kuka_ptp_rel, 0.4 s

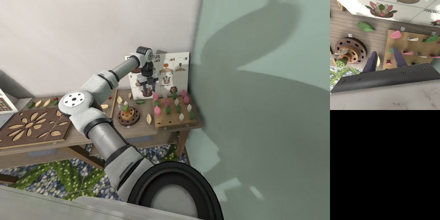R joints -63 98 87 85 82 94 119, 774 197 937, -1 -1 -100, 62 -78 0, 44. Torso joints 602. Base. Camera 247 12 1390, 64 10 -76, 16 -99 0

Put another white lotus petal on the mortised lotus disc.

PTP_REL {A1 11.47, A2 -2.72, A3 2.65, A4 -5.97, A5 3.24, A6 -2.94, A7 11.54}
